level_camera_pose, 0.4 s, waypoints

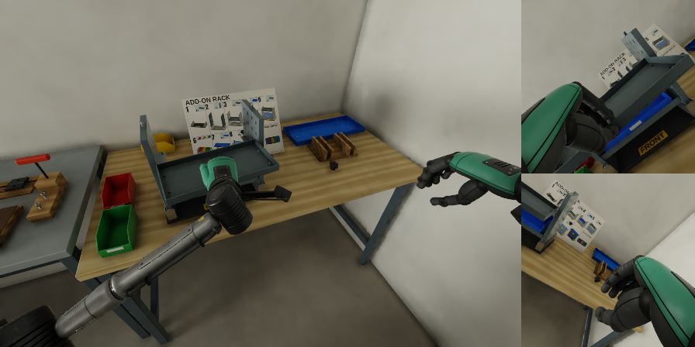R 340 317 329, -12 92 37, -28 -39 88, 22, tips 15 28 125, 21 65 126, 4 65 125, -13 65 121, -27 67 109. L -89 386 434, -18 84 51, 18 54 -82, 0, tips 16 -39 123, 21 -53 125, 4 -49 125, -13 -47 122, -27 -49 109. Base. Head 0 38. Camera 633, 0 64 77, 100 0 0
R585579332488592537472461588022t500500500i500500500m500500500r500500500l500500500 L478597358482584551518554418000t500500500i500500500m500500500r500500500l500500500 B500500500 E500500

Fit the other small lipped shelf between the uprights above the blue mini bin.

Rm500499500l500501500 L474596361485584553512554417000t498468484i498530482m501518486r501504498l499499500
